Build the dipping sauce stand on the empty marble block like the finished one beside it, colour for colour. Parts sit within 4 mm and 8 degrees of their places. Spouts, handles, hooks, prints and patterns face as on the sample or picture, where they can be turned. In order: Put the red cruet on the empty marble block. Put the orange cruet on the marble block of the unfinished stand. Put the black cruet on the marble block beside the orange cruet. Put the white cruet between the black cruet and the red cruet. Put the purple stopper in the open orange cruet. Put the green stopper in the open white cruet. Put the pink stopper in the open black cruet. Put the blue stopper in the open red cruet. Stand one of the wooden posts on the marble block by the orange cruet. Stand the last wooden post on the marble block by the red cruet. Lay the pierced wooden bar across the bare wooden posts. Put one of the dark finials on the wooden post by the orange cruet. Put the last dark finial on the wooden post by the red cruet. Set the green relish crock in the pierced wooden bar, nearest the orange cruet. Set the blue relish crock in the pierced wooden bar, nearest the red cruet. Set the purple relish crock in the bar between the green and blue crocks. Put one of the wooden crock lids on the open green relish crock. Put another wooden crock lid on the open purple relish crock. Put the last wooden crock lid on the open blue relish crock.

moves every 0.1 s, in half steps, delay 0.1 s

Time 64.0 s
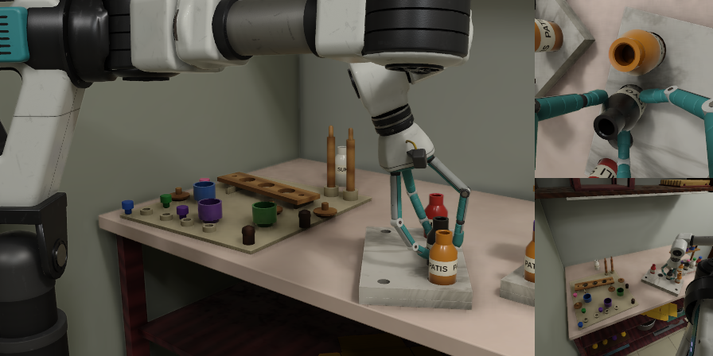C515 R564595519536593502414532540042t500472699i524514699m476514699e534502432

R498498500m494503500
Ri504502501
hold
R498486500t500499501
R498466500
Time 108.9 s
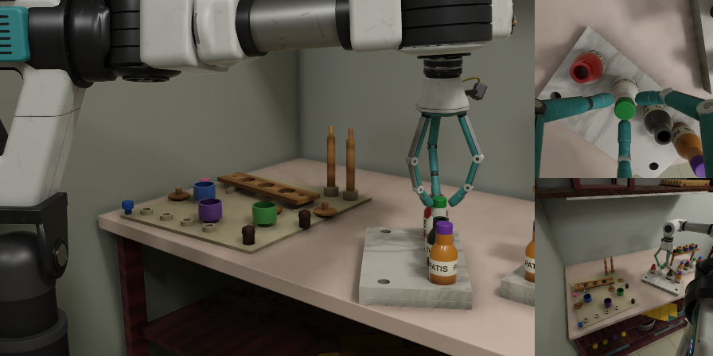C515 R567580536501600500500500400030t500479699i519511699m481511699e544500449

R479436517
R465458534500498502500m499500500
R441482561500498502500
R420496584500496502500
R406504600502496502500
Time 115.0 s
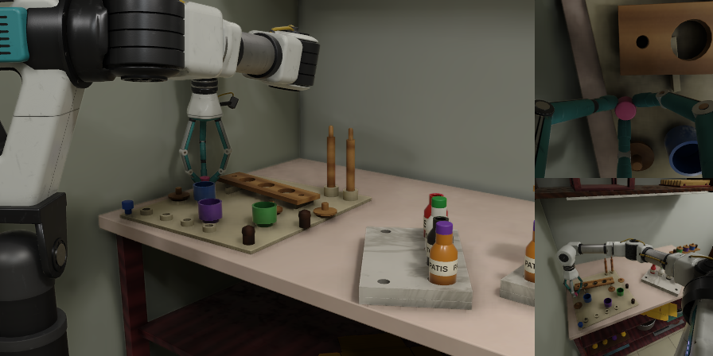C515 R459600652495600505516505401019t500486699i515509699m486509699e506525571

R525450463500510500500
R542460443500514500500
R560466417498516500500
R574468401498520500500
R584470388498520500500
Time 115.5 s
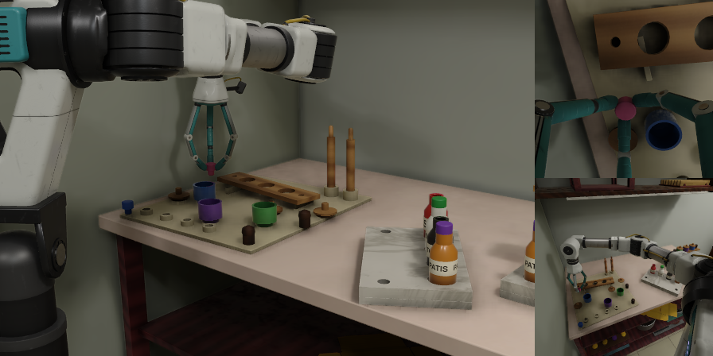C515 R466590644495600505508506400019t500486699i515509699m486509699e519521562

R586472385498522500500
R587474383498522500500
R587476383498522500500
R587478383496522501500
R587478383496520501500m517491493
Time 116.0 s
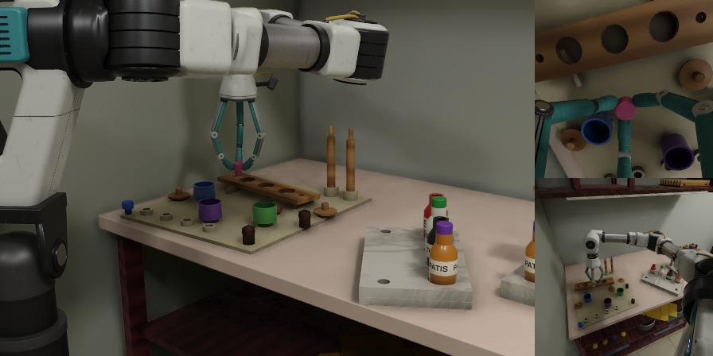C515 R484586622496600506493505400019t500486699i515509699m486509699e537519541

R589478383496522499500
R589480383498520500500
R587480383498522500500
R587480383498522500500
R587480383498522500500
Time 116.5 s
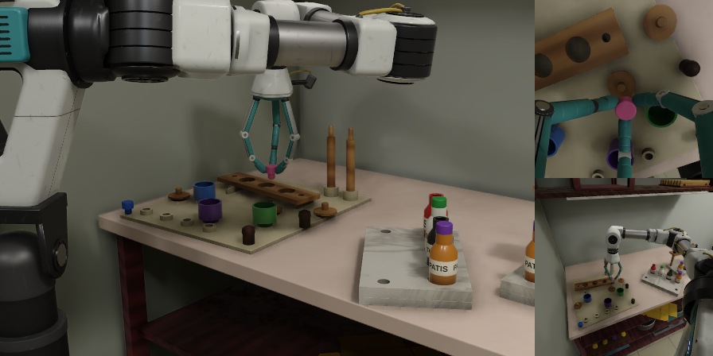C515 R502582599496600505479504402019t500486699i515508699m486509699e549515516

R587480383498522500500
R589480383498522500500
R587480383498522500500
R589482383498522500500
R587482383498522500500
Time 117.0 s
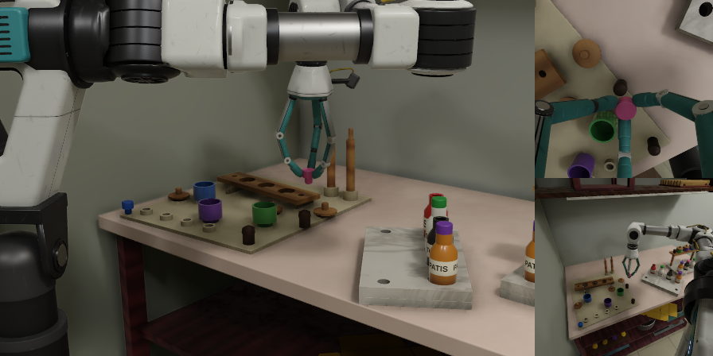C515 R519579576497600505465504407019t500486699i515508699m486509699e553508487

R589482383498522500500e481464354
R587482383498522500500e472466361
R587482383498522500500
R587482383498522500500
R587482383498520500500
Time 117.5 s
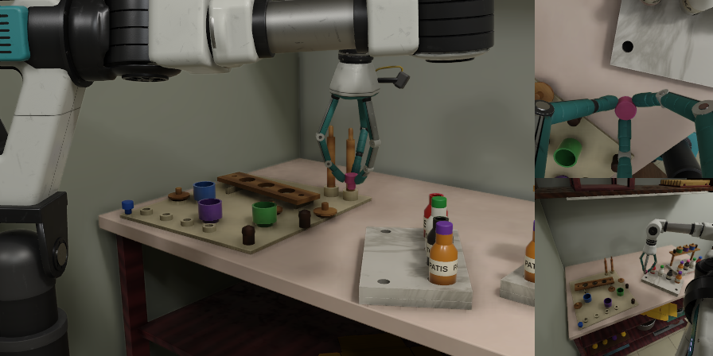C515 R537576554498600505451503413019t500486699i515508699m486509699e548501460

R589482383498520500500
R589484383498522500500e446478392
R589484383500522500500e445488402
R582488388500522500500i483491493m516490494
R574492399500520500500
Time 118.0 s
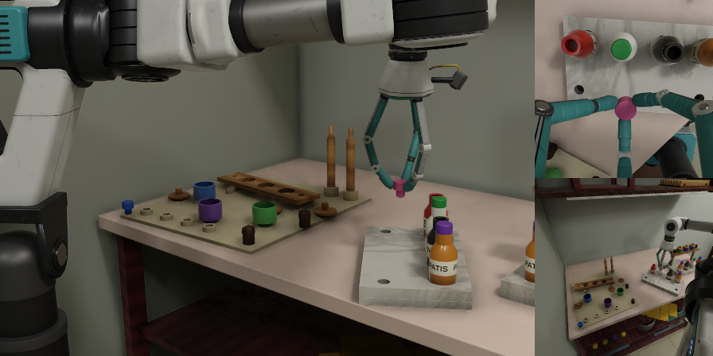C515 R555573531498600505439502421019t500486699i515508699m486509699e538497439

R555506425498516498500
R535518452
R515518476498506498500
R505512491
hold
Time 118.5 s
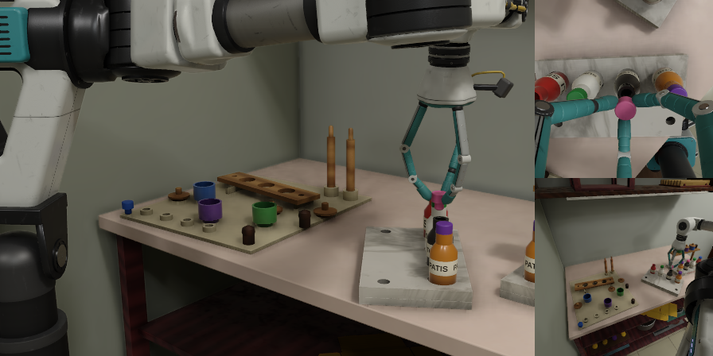C515 R564575519499600504432502427019t500486699i515508699m486508699e533496432

hold
R498498502500500500500
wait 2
R497500504
R499504506500500502500
R499510506
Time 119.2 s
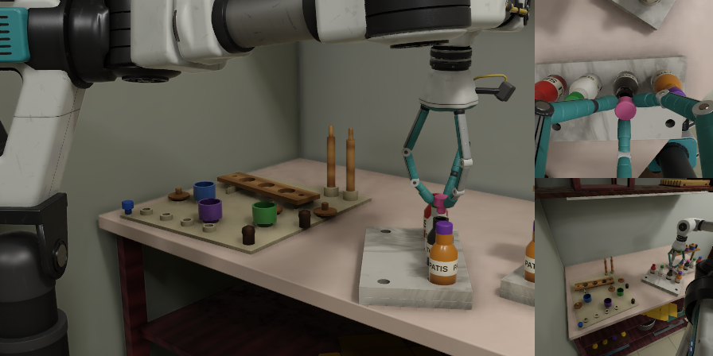C515 R565576519499600504432502427019t500486699i515508699m486508699e533496432

R499512504
R498512500
R498510500
R498510500
R498512500
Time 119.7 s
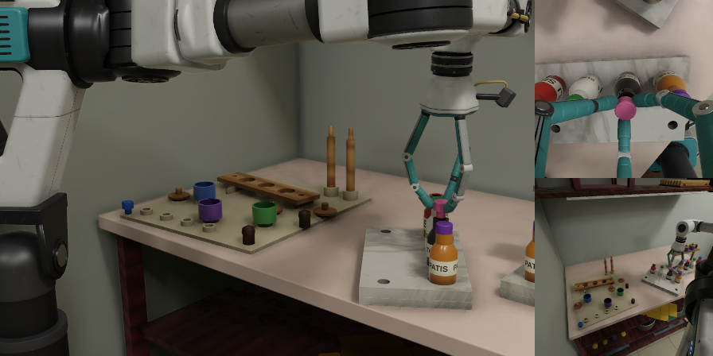C515 R565578520498600504432502427019t500486699i515508699m486508699e534496433

R498514500
R498514500i482490493m518491493
R498520500t500514496i480489492m521489492
R498524500500500500500t500516495i478488491m523488491
R498526500t500517494i476487490m524487490e504514503
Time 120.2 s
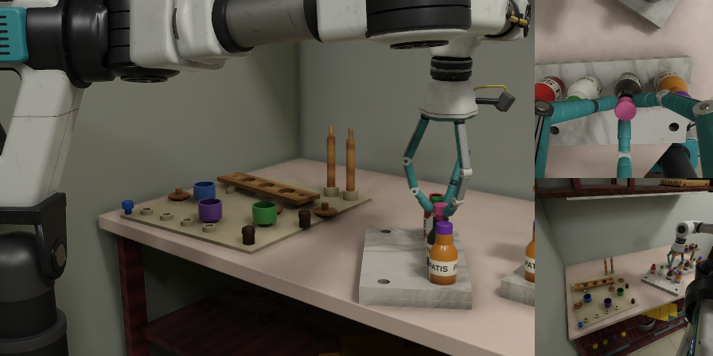C515 R565580520498600504432502427018t500486699i515508698m486509699e534496434

R498528500m523487490
R498530500t500518493i478487491m522486490
R500530500
hold
hold
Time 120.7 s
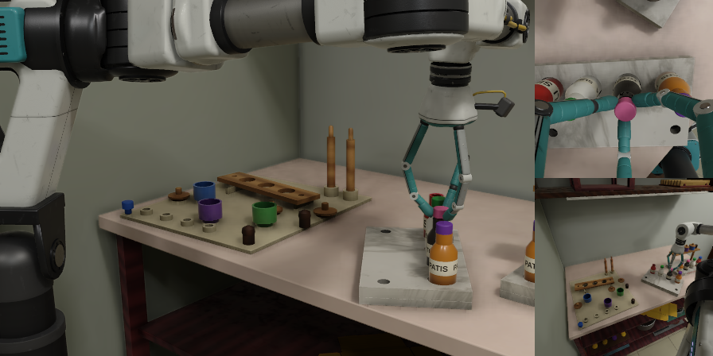C515 R565582520498600505432503427018t500487698i515508697m487508697e534497434

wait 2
R498512502
R498506500t500513496i483491495m517490495
R498504502t500505499i494497499m506496499
Rt500499500i501500500m499500500
Rt500499500i501500500m499500500
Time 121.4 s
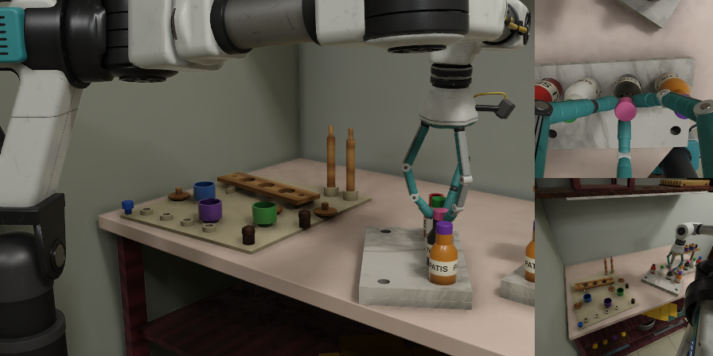C515 R565582520498600505432502427019t500486698i515509698m486509698e534497434

Rt500498500i501501500m499501500
Rt500498500i501501500m499501500
Rt500497500i502501500m499501500
Rt500498500
R496496499
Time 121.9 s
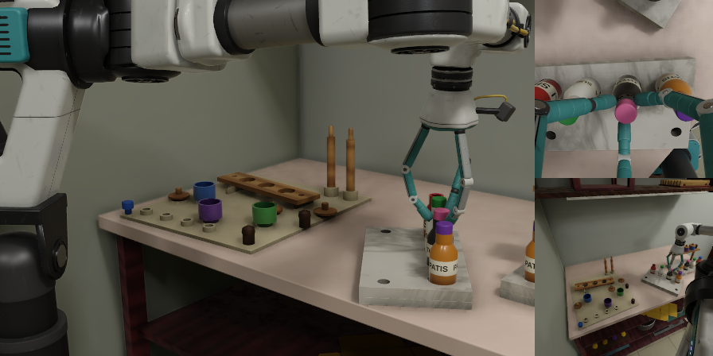C515 R565583520498600504432502427026t500482698i518510698m483510698e534497434

Rt500497501i501500501m498501501
R496494499t500496501i501501501m497501501
R498476500t500496501
R498456502
R495434503500498500500t500498500
R487428506500496500500t500499500i501501500m499501500e500496500
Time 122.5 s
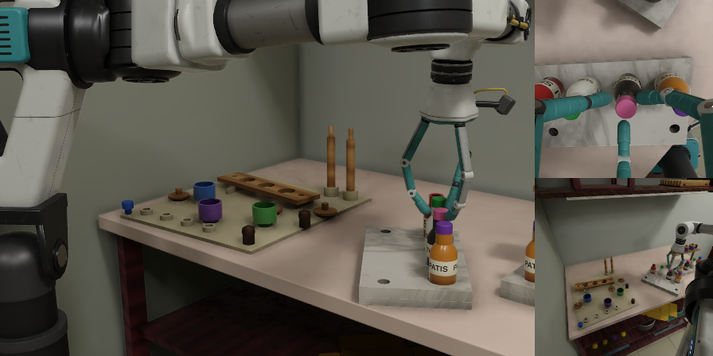C515 R565580520498600505432502427032t500478699i519511699m481511699e534497433

R474440515500494500500
R454458528500494500500
R425478548500492500500
R400492565500490500500t500498500i501501500m498501500e525506536
R383502577500488500500e534512547
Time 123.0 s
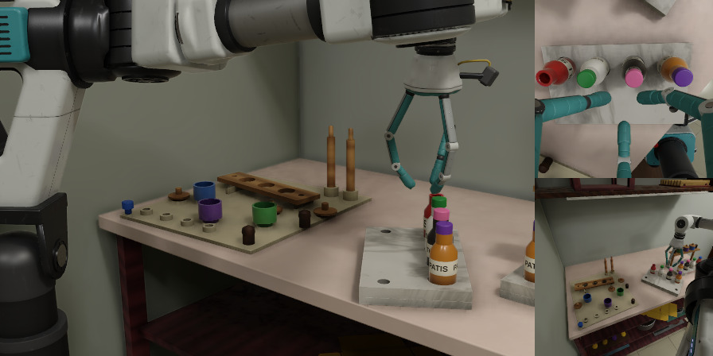C515 R555570526498600505435502424035t500476699i521512699m479512699e535496436

R374508580500486502500
R372510582500486502500
R372512582500486502500
R372514582502488500500
R372514582502488500500e547528603
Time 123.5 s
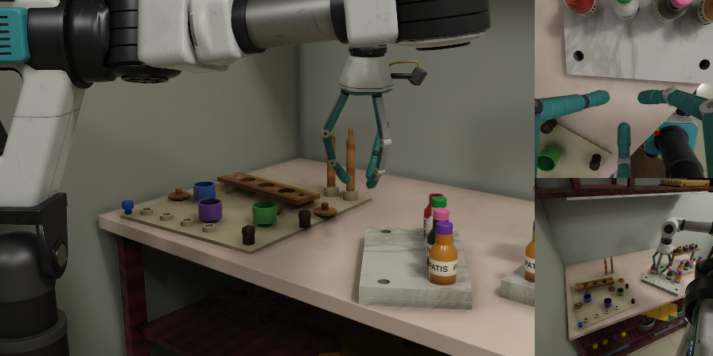C515 R534572540498600504442502419038t500475699i521513699m478513699e542497447

R370516579502488502500
R372516580502488502500
R372516580502488502500
R372518580502488500500
R372518580502486500500
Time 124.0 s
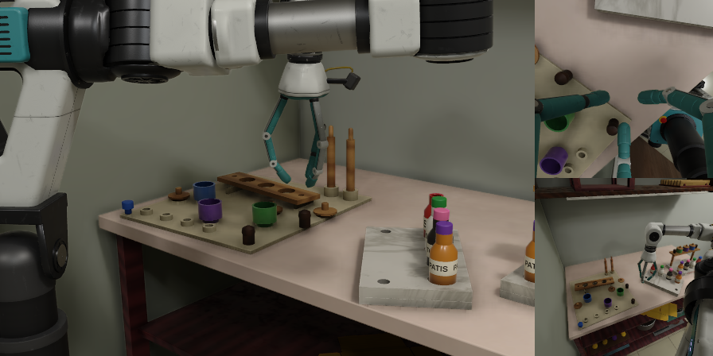C515 R507576557497600505449502414038t500475699i521513699m478513699e552505477

R372518580500486500500
R372516580500486500500
R372516580502488500500e480542665
R370516579502488500500e470538659
R372518580502488500500e459534654
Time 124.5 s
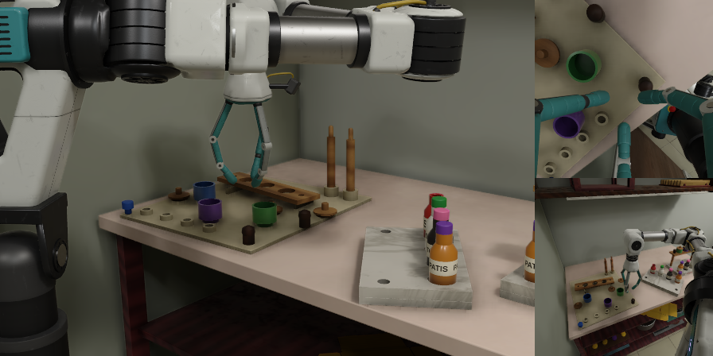C515 R485580572496600504456502410038t500475699i521513699m478513699e552514505

R370518577502488500500e445534652
R372518580502488500500
R372518578502488500500
R372520578502486500500
R372520578502486500500
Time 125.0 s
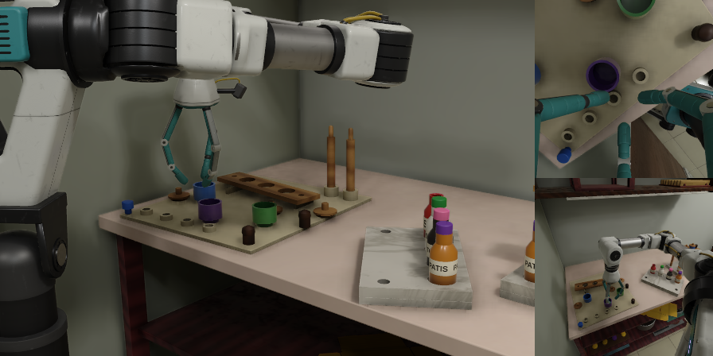C515 R460584588496600505464503407038t500475699i521513699m478513699e540520537

R372520578502486500500
R372520578502488502500
R374520578502488502500e398514595
R379522574502488500500
R390522568504488501500
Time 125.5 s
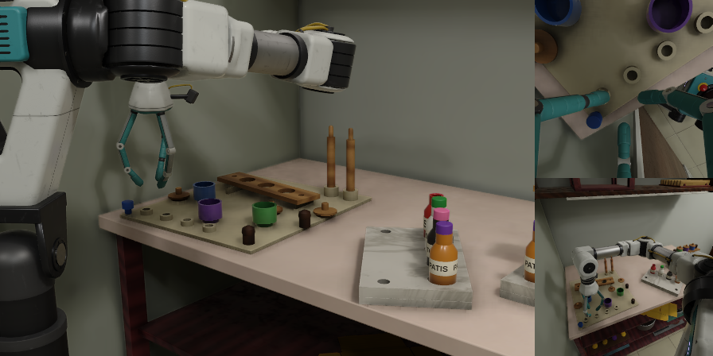C515 R436588603495600504472503404038t500475699i521513699m478513699e520525560

R417528549
R448530529504494501500
R474524513
R489514505
hold
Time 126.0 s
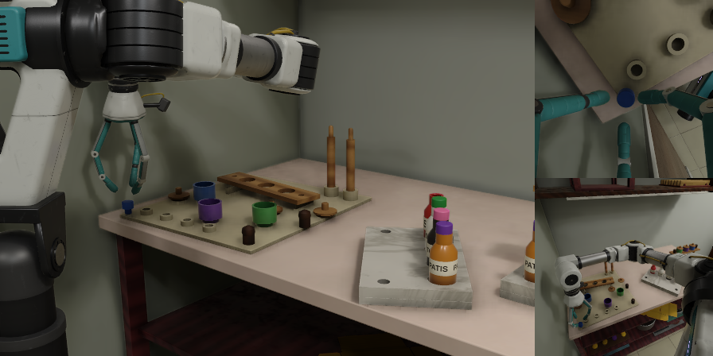C515 R422594611495600505477504403038t500475699i521513699m478513699e506527570

hold
hold
hold
R498506498
R497514495498500500500
R497528494
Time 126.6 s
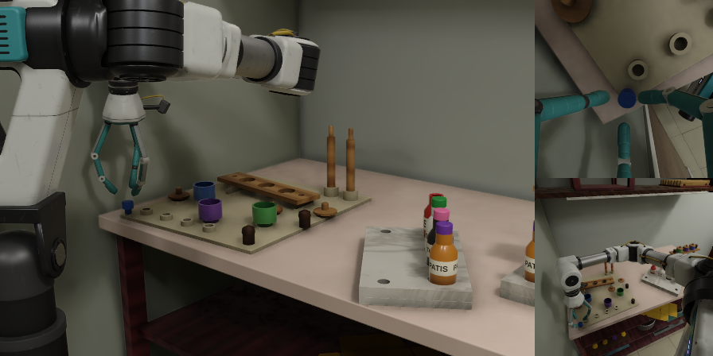C515 R422595612495600506477504403038t500475699i521513699m478513699e506528570

R497536494
R497538495
R496532497
R496520497
hold
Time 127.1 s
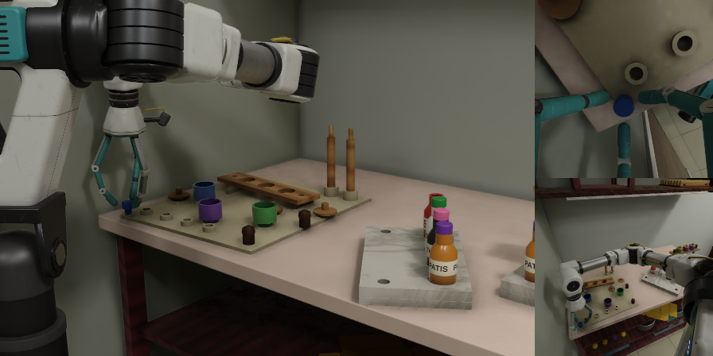C515 R422602611495600505477503403038t500475699i521513699m478513699e506532569

hold
Rt500502500i499499500m502499500
Rt500505500i497498500m504498500
hold
Rt500505500i497498500m504498500
Rt500505500i497498500m504498500
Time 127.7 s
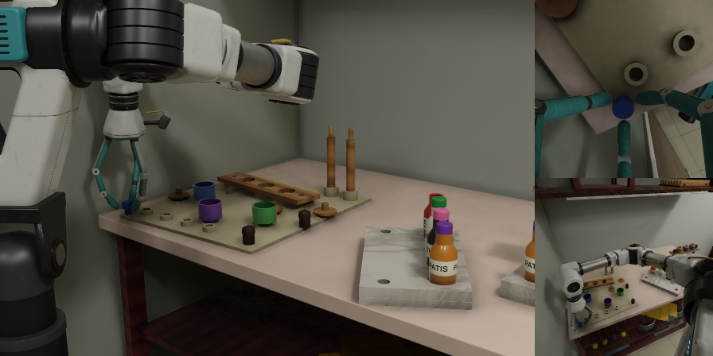C515 R422602611495600505477504403030t500479699i519511699m482511699e506532569

Rt500505500i497498500m504498500
Rt500505500i497498500m503498500
Rt500505500i497498500m504497500
Rt500501500i499499500m501499500
Rt500505498i494496498m507496498
Rt500509496i489493496m512493495
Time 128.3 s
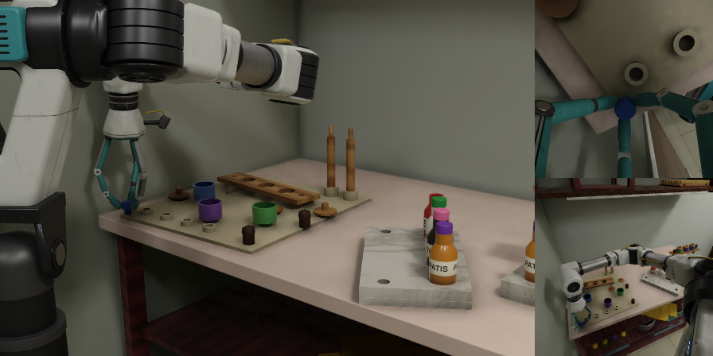C515 R422602611495600505477504403022t500485700i516509699m485509700e506532569

Rt500511496i486492495m514491494
hold
hold
R498478498500502500500t500515495i480489492m519488492
R500458498500506500500t500517494i477487490m522486490
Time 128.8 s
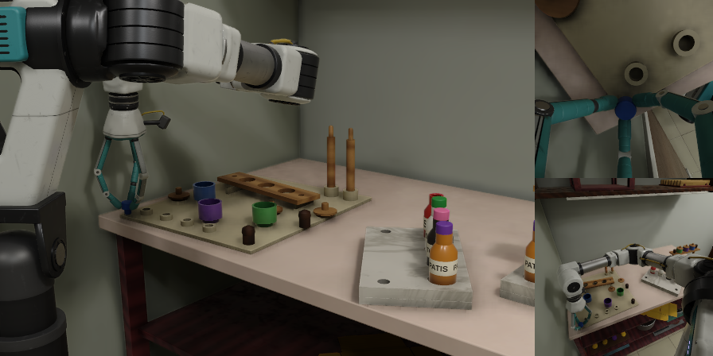C515 R422602611495600505477504403019t500486699i515509699m486509699e506532569

R507444495500510500500m523486490
R518442488500514500500t500517493
R543450480500518500500
R571458471498524498500
R596464459498528500500
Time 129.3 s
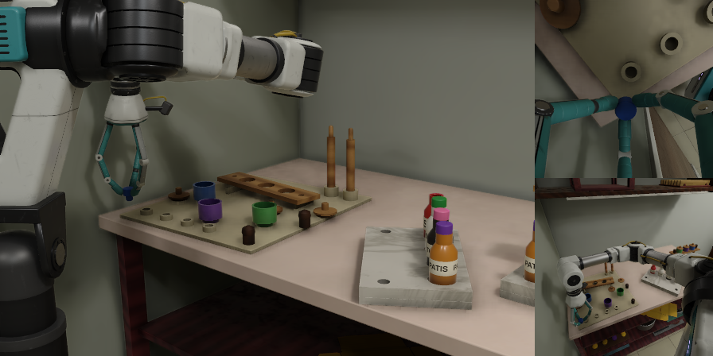C515 R425594610495600505471504404018t500487698i514509699m486509699e508528568

R616468449498532500500
R627470445498534500500
R631472441498536500500
R631474441498536500500
R633476441498536498500
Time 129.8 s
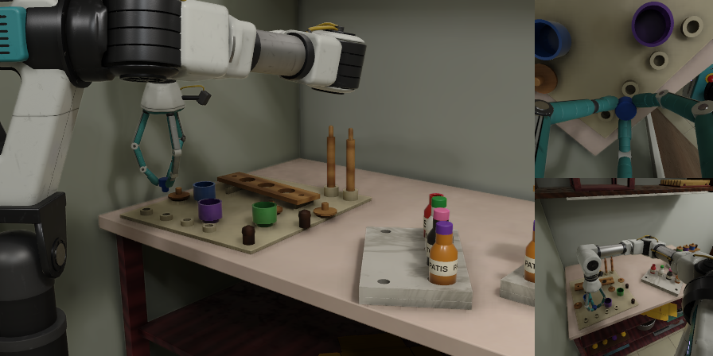C515 R449587600496600506449503414018t500487698i514509699m486509699e530524550

R633476441498536498500t500516495i476488490m523485489e588468375
R633478441498536498500
R633478443498536500500
R631478441498536500500
R633478441500536500500
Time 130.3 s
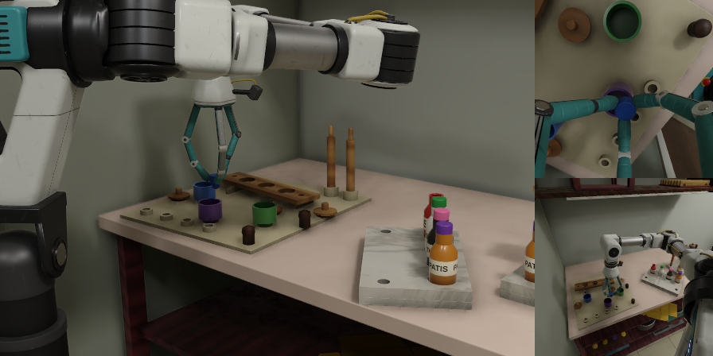C515 R476583589497600506430502429018t500487698i514509699m486509699e546518525

R633480441500536500500
R633480441500536498500
R633480443498536498500
R633480443498538498500
R633480443500538500500
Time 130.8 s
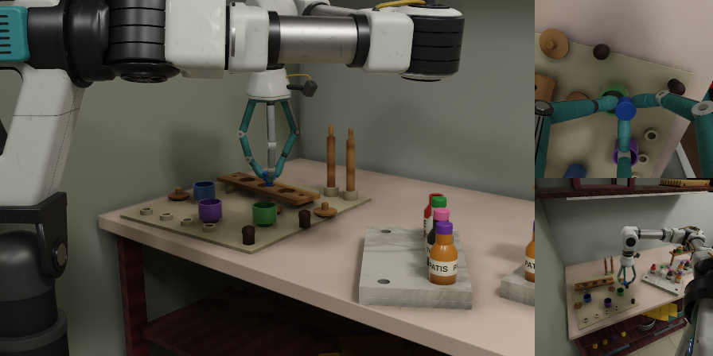C515 R503580578499600506415502448018t500487698i514509699m486509699e552511498

R633480441500538500500
R633480441500536500500
R633480441500536498500e491470390
R633482441500536498500
R633482441500536498500i477487490m524486489
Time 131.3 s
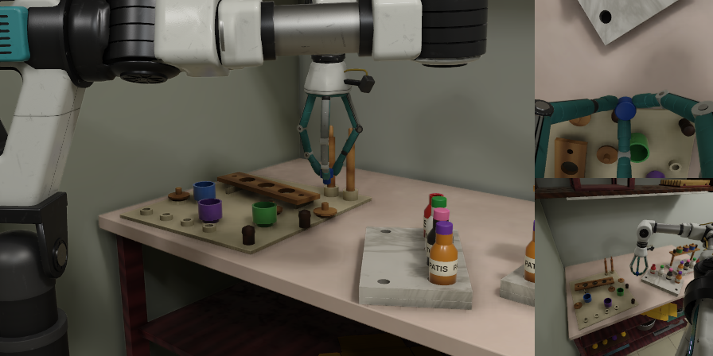C515 R527577569500600506405502468018t500487698i514509699m486509699e552505479

R633482441500536500500
R635482442502536500500
R633482443502536500500
R627484445502534498500
R614490449500532498500e489496464
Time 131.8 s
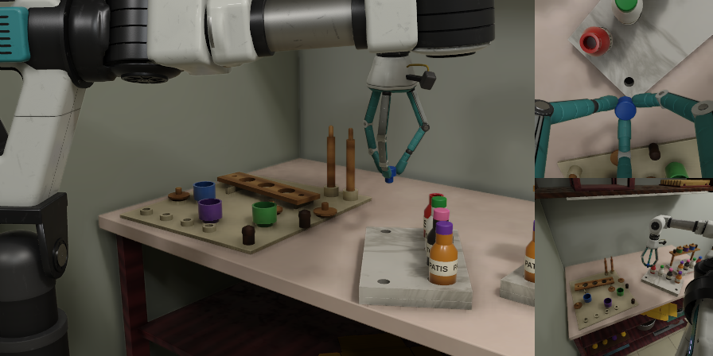C515 R556573557501600507400501495018t500487698i514508699m486509699e548500462

R584504461500526498500e493500479
R554518475500520498500
R524518487
R509510495
hold
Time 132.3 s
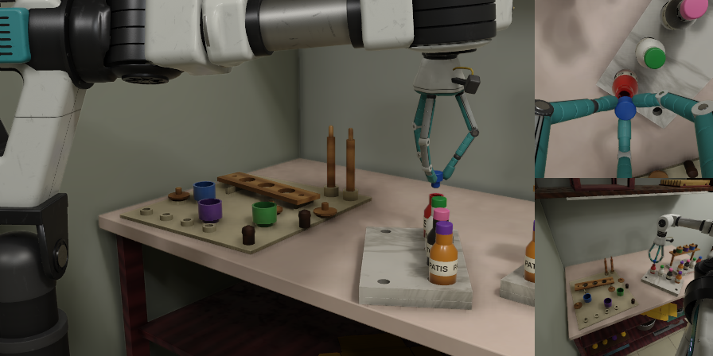C515 R570575551503600507400502510018t500487698i514508699m486509699e547500459

hold
R496498497500500500500
hold
R496498499
R498502502502500502500
R498506502
R498510502t500516495i476488489
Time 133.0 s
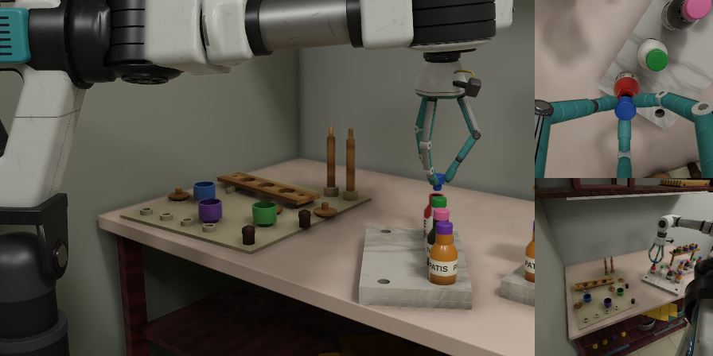C515 R570576551502600507401502510018t500487698i514508699m486509699e547500459

R496510499
R496510499
R496510499
R498510500
R498512500
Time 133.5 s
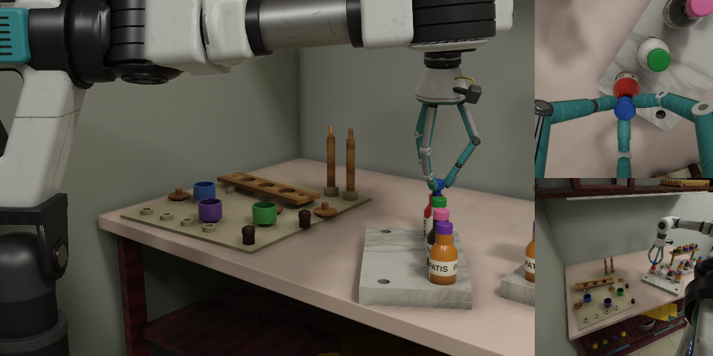C515 R570579551502600507401501510018t500486699i514508698m486508699e547500459

R498512498
R498516498
R498520498i477489491m525488490
R498524498
R498526500
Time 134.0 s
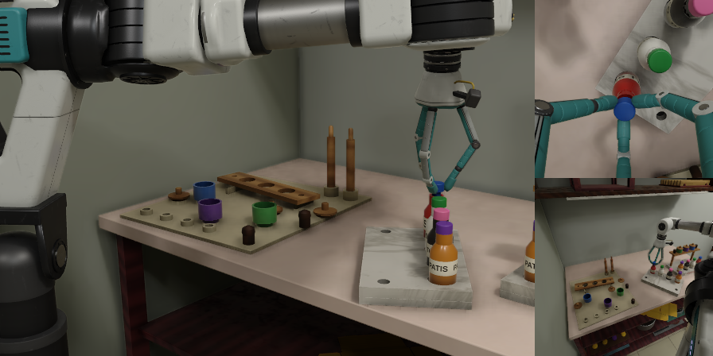C515 R570580551502600508401501510018t500486699i513508698m486508699e547500459

R498528500t500518493i479487491m523487490
R498530500
R498530498
hold
R498526498
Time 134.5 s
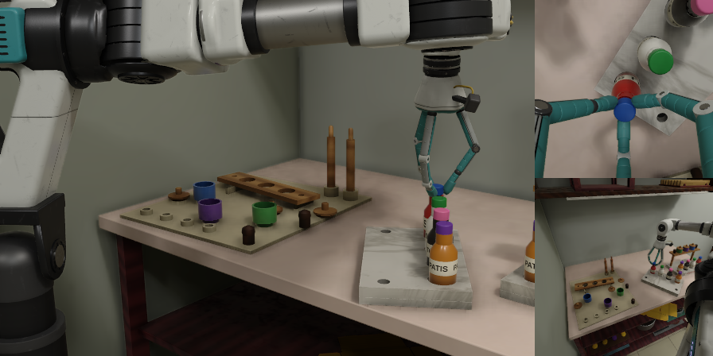C515 R570582551502600508401501510018t500486698i514508697m486508698e548500459

hold
hold
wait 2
R500512500
R500506500498500502500t500513496i484490495m518490494
Rt500504499i494497499m506496499
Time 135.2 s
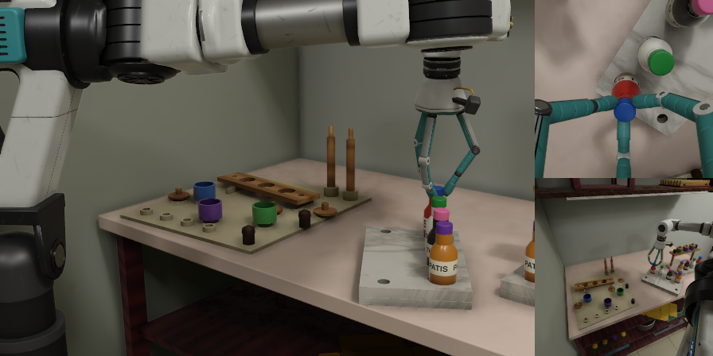C515 R570582551502600508401501510018t500486698i514508697m486508698e548500459

R498506498t500499500i501500500m499500500
Rt500499500i501500500m499500500
Rt500498500i501500500m499501500
Rt500498500i501501500m499501500
Rt500497500i502501500m498501500
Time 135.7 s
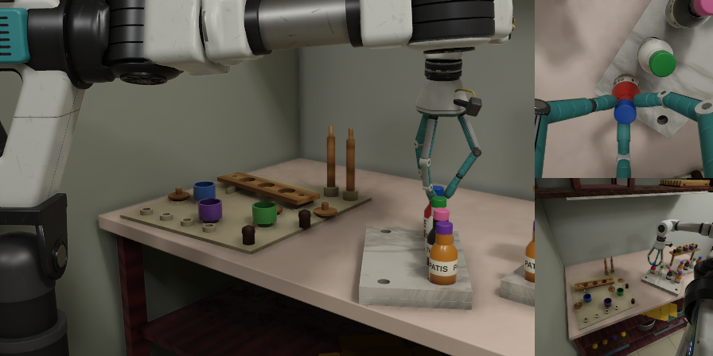C515 R570583551501600507401500510024t500484698i516510698m483510699e548500459

hold
Rt500499500
Rt500497501i501500501
R496494499t500496501i502501501m499501500
R496478499t500496501i502501501
R498458500500498500500m499501501
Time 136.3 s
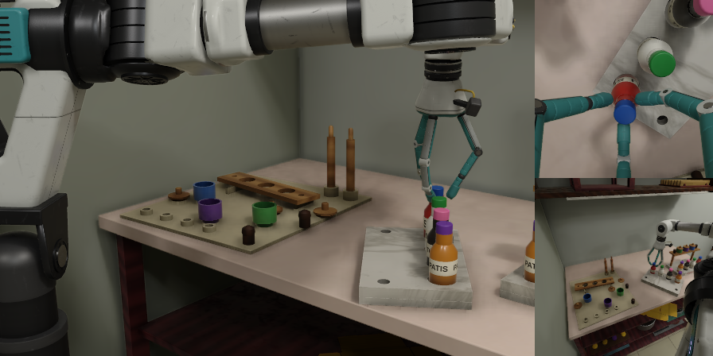C515 R570583551501600507401501510031t500479699i519511699m481511699e548500459

R496434499500492500500i501501501m499501501
R495420505500486498500t500499500
R489424521498478498500
R480438544498474498500
R469452577496466497500
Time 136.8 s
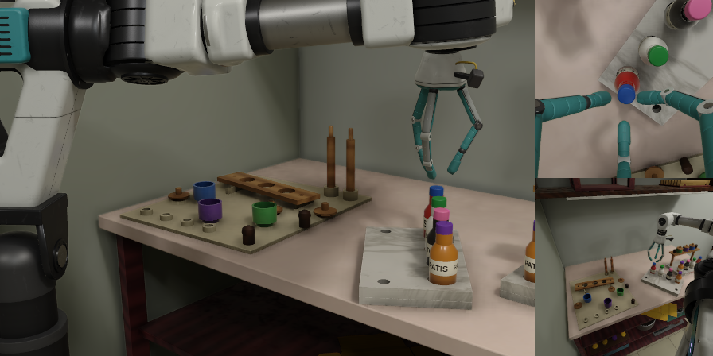C515 R570571553501600507400501502034t500477699i520512700m480512700e548499460

R459460606496460499500t500501501i499499500m501499500
R451466623496456497500t500504499i494496498m506496498
R448472632496454497500t500501500i499499500m501499500
R446476634496452497500
R446476634496452497500e504536648
